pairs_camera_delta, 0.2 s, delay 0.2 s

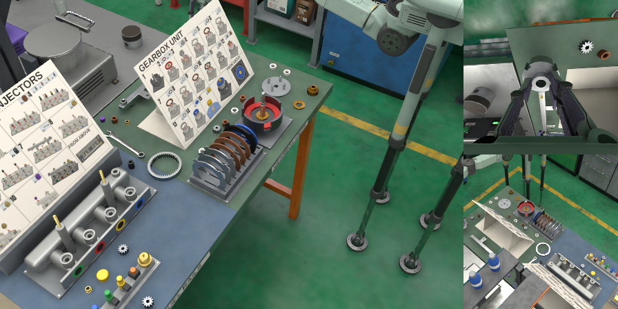R -129 -476 1765, -15 78 61, 80 46 -39, 32. Base. Camera 1143, -1 -64 -77

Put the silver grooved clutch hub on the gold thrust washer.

position x=+64 y=-22 z=-1 rotation rx=-0.4 ry=-6.3 rz=-7.8 grip=-32 | base forward=+0 left=+0 turn_left=+0.0
